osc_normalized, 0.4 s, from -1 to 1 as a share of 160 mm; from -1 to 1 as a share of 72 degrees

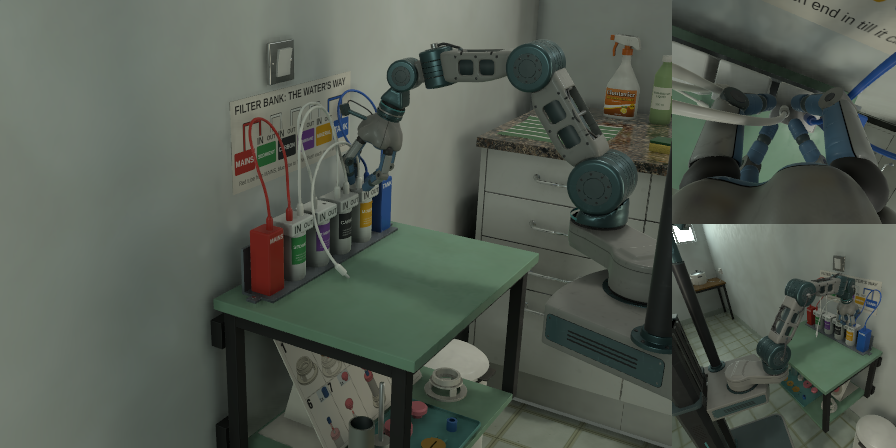R 710 132 163, 30 20 -93, -11 -96 -24, 30, tips 0 -27 158, 26 0 157, 0 22 156, -25 0 158. Camera -655 1367 719, 72 -61 -34, -65 -76 1

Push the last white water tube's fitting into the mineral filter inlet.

[-0.048, -0.047, 0.071, 0.000, 0.000, 0.000, 0.52, 0.000, 0.007, -0.002, 0.000, 0.000, 0.000, 0.000, 0.017, 0.003, 0.000, 0.000, 0.000]
